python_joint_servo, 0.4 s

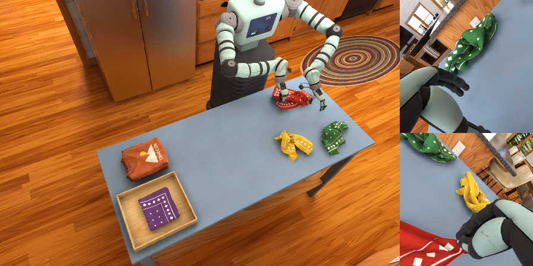R joints 74 43 -72 110 75 -107 127, 500 -85 949, 0 1 -100, 98 -18 -1, 0, tips 13 39 101, 17 45 104, 4 46 104. L joints 81 42 -94 89 55 -74 121, 591 138 876, 12 3 -99, -97 -20 -12, 65, tips 12 0 105, 18 -78 105, 3 -78 105. Torso joints 279. Base. Camera 1203 -996 2098, -50 27 -82, 45 89 3
right.servo_j([1.293, 0.751, -1.259, 1.917, 1.303, -1.861, 2.216])
right.gripper.move(0.000)
right.move_thumb(0.013, 0.039, 0.101)
right.move_index(0.017, 0.045, 0.104)
right.move_middle(0.004, 0.046, 0.104)
left.servo_j([1.406, 0.736, -1.645, 1.558, 0.961, -1.292, 2.107])
left.gripper.move(0.065)
left.move_thumb(0.012, 0.000, 0.105)
left.move_index(0.018, -0.078, 0.105)
left.move_middle(0.003, -0.078, 0.105)
torso.move(0.279)
base.move(0.000, 0.000, 0.000)

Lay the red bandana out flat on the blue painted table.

right.move_thumb(0.015, 0.049, 0.097)
right.move_index(0.017, 0.036, 0.100)
right.move_middle(0.003, 0.043, 0.103)
left.servo_j([1.382, 0.729, -1.649, 1.581, 0.932, -1.314, 2.148])
left.move_thumb(0.012, -0.001, 0.105)
